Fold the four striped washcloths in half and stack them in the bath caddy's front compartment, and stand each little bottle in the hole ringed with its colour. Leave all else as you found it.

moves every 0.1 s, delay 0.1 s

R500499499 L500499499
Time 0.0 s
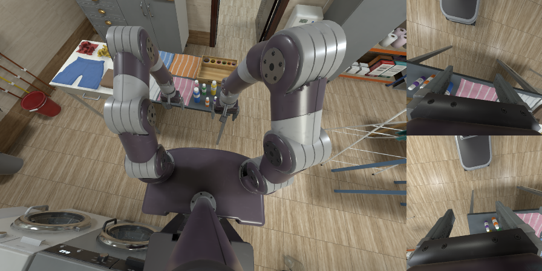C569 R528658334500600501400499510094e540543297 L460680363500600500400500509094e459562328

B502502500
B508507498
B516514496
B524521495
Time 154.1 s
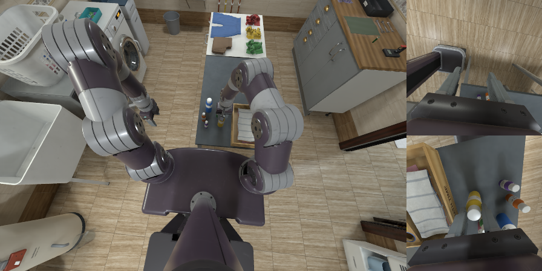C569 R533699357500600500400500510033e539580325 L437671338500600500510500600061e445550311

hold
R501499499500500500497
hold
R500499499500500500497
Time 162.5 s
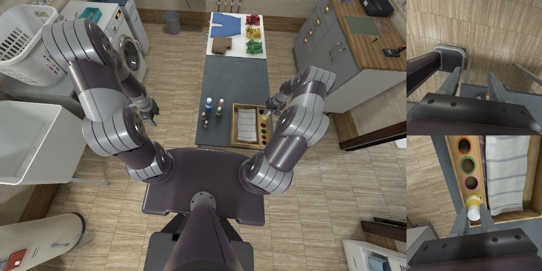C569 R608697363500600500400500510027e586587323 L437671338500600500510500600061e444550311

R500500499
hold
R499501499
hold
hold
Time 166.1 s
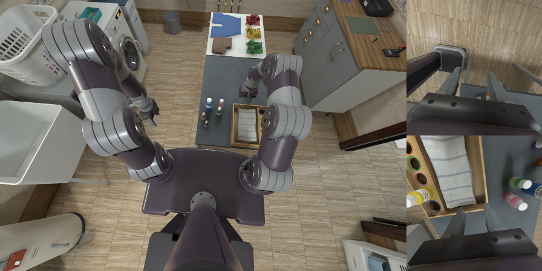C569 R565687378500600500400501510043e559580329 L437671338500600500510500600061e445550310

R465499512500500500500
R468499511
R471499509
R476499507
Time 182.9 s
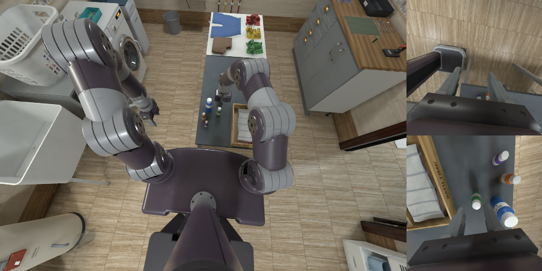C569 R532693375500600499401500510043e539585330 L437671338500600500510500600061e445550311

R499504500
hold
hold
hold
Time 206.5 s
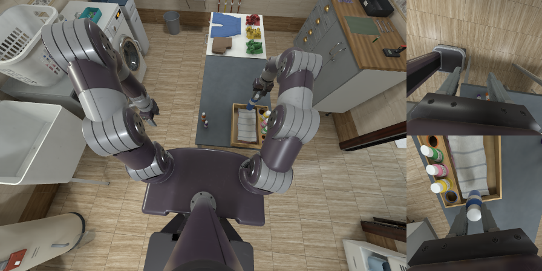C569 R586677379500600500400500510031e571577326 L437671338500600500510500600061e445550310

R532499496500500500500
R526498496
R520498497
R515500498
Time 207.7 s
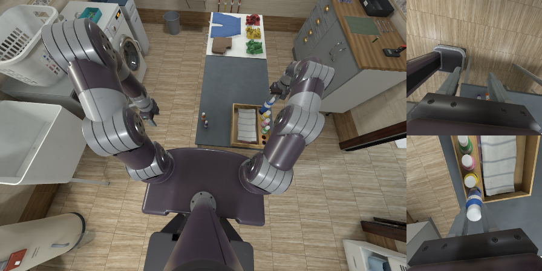C569 R609681377500600500400500510031e584585326 L437671338500600500510500600061e444550310

R500499499
hold
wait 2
R499498499
R498498499
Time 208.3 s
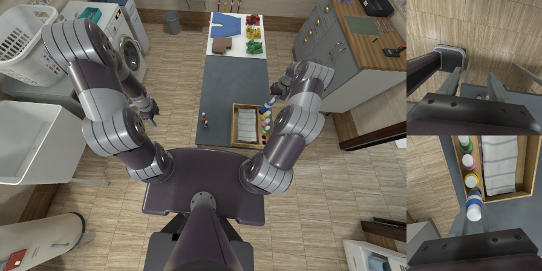C569 R610682377500600500400500510031e584585326 L437671338500600500510500600061e444550310

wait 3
R499499499
hold
R499501498
R499502498
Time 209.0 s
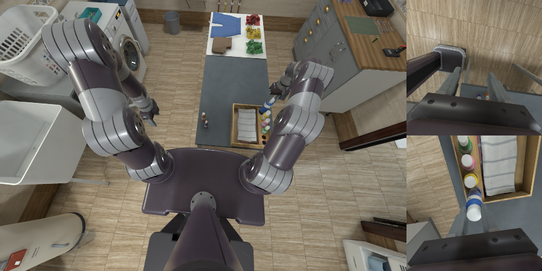C569 R609682377500600500400500510031e584585326 L437671338500600500510500600061e444550310

R499502498
R499501498
R499502498
R499503499
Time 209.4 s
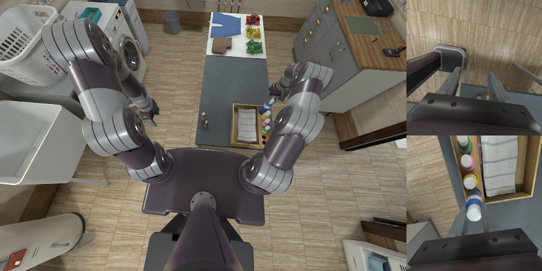C569 R609683377500600500400500510031e584586326 L437671338500600500510500600061e444550310

R499504499
R500504499
R500504499
R499505499
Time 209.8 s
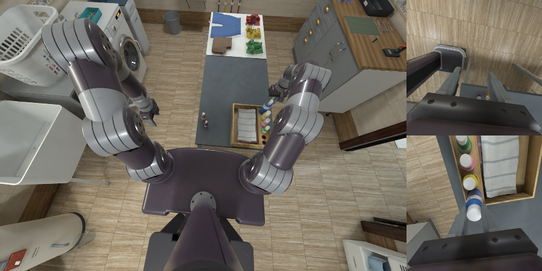C569 R609686377500600500400500510031e584587326 L437671338500600500510500600061e444550310

R499506499
R500506499
R500507498
R499508498
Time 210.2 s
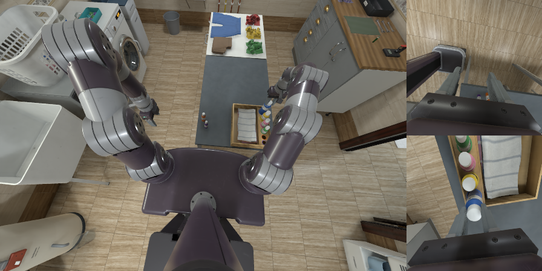C569 R609688377500600500400500510031e584590327 L437671338500600500510500600061e444550310

R499508499
R500507500
R500505499
R499502499
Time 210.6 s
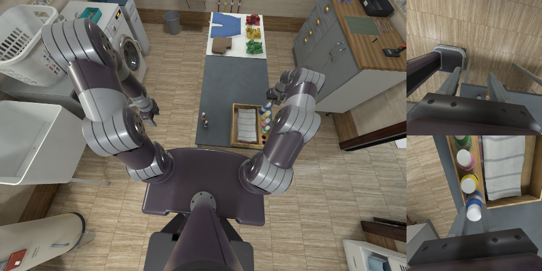C569 R609693377500600500400500510031e585593328 L437671338500600500510500600061e444550310

hold
hold
hold
R500500499500500500516
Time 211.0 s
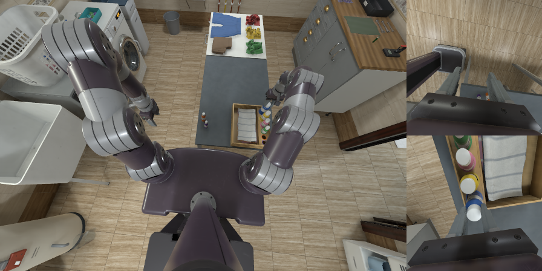C569 R609694377500600500400500510031e585593328 L437671338500600500510500600061e445550311

hold
hold
hold
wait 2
R499494498
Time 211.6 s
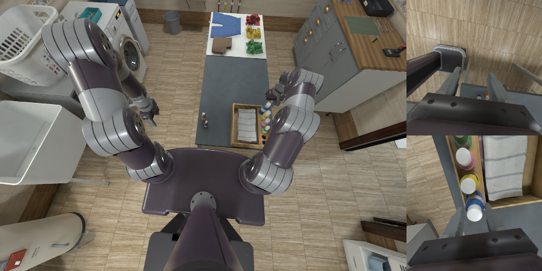C569 R609694377500600500400500510047e585593328 L437671338500600500510500600061e444550310

R499489498
R499484499
R499482499
R499483500
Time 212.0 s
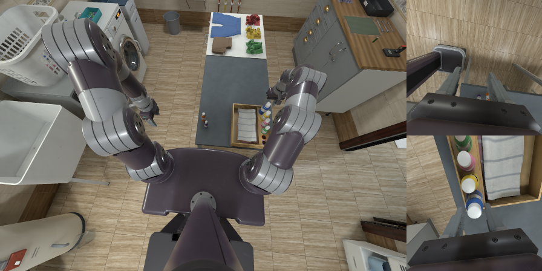C569 R609691376500600500400500510047e584590327 L437671338500600500510500600061e444550310

R498487499
R495493499
R492498499
R488499499
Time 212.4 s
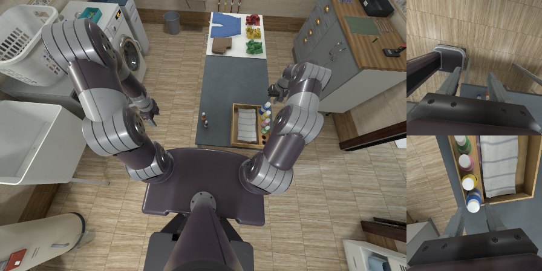C569 R608685377500600500400500510047e583586326 L437671338500600500510500600061e445550311

R483500498500500500497
R479500498
R476499498
R475500497
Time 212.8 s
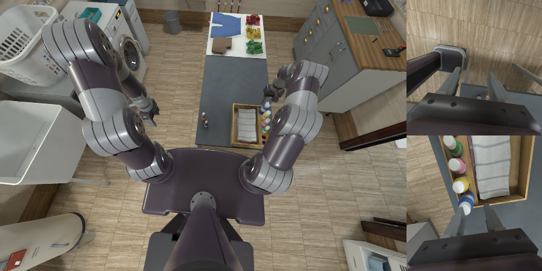C569 R601685377500600500400500510044e579584327 L437671338500600500510500600061e444550310

R474500498
R472500497
R470501497
R465502496
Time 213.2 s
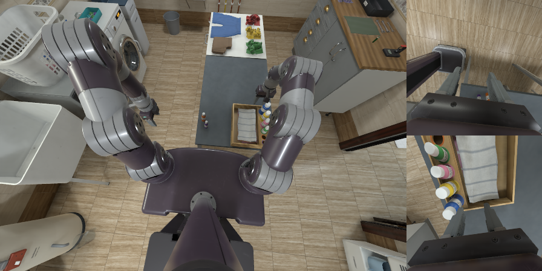C569 R591685376501600500400501510044e573581327 L437671338500600500510500600061e445550311

R461502495500500501497
R458502495
R454502494
R452503493
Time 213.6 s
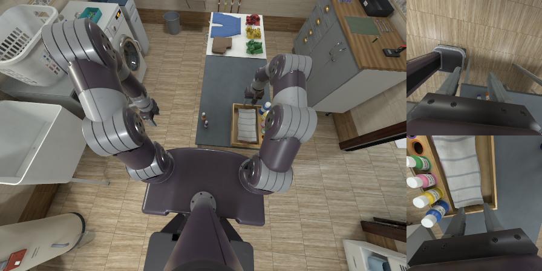C569 R572687375500600500400500510041e564579328 L437671338500600500510500600061e445550311

R451503493
R450504493
R450504494
R452504494
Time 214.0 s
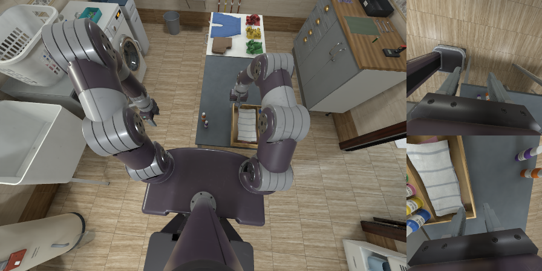C569 R550689372500600500400500510041e551578328 L437671338500600500510500600061e445550311

R453505493
R455505493
R458505494
R462505495500500500500
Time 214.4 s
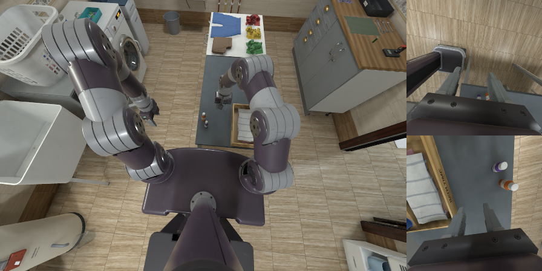C569 R532691370500600500401500510041e538580327 L437671338500600500510500600061e445550311

R466505495
R472505496
R477505497
R482506497
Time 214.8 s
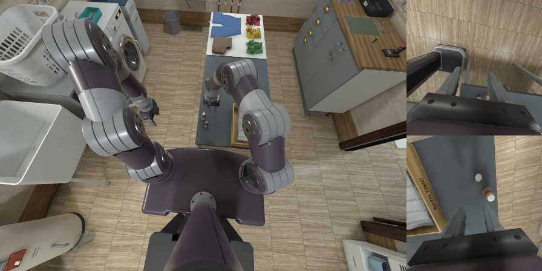C569 R514694368501600500401501510041e528583326 L437671338500600500510500600061e445550311

R486506497
R488507497
R489507498
R492506498
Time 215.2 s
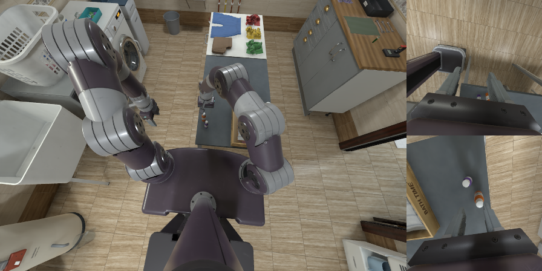C569 R506697367500600500400501510041e524587325 L437671338500600500510500600061e445550311

R495503499
R498501499
hold
hold
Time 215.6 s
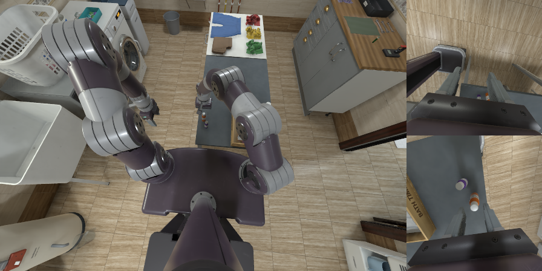C569 R504699367500600500401500510041e522589326 L437671338500600500510500600061e445550311

hold
hold
hold
R502499499
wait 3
R501502498
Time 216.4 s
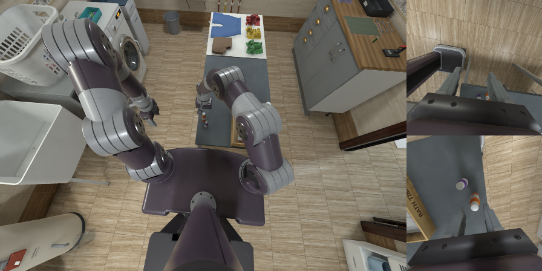C569 R504699367500600500400500510041e522589326 L437671338500600500510500600061e445550311

R501504498
R500507499
R500509499
R500510499
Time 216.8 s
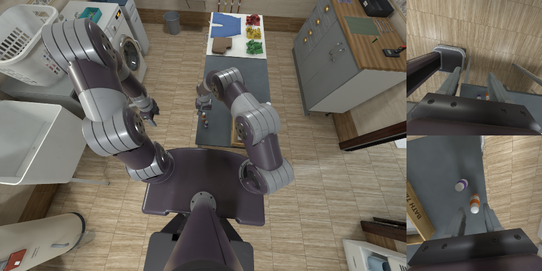C569 R504701366500600500400500510041e522590326 L437671338500600500510500600061e445550311

R501509499
R501507499
R501505498
hold
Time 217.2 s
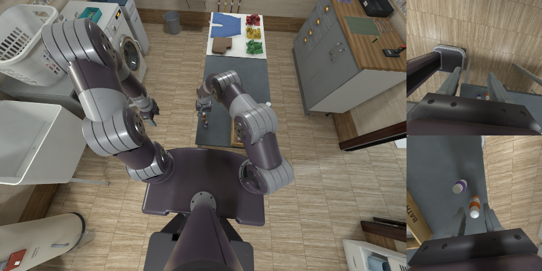C569 R504706366500600500400500510041e521594327 L437671338500600500510500600061e445550311

R500500499
hold
R501499499
R501499499500500500497
R501499499
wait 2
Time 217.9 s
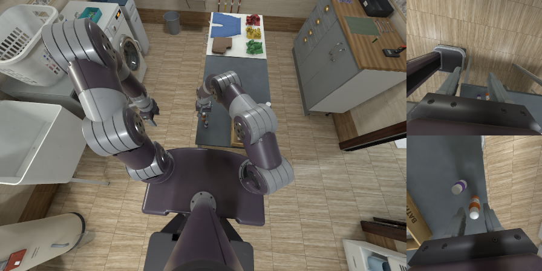C569 R503706366500600500400500510041e521595327 L437671338500600500510500600061e445550311

hold
R501499499501500500497
hold
R501499499500500500497
